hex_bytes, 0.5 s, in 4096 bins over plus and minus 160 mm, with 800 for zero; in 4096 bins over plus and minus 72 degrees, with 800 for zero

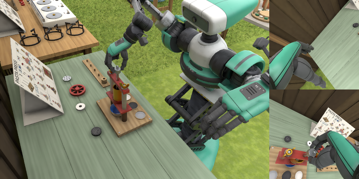R -57 533 727, 1 100 1, -98 1 -20, 21, tips 14 28 124, 23 64 126, 6 63 125, -10 40 63, -21 39 57. L 239 406 334, 0 100 0, 97 0 23, 96, tips 15 12 123, 21 -106 124, 4 -106 125, -13 -107 122, -28 -104 102. Base. Camera 1592, 2 67 74, 100 -3 0

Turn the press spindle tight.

8028017F97F47FD6B5F5B7DD8BA7947F479E7CC8017AC7CC8028127B380280D7C7800800800800800800000800800800800800800800800800800800800800800800800800800
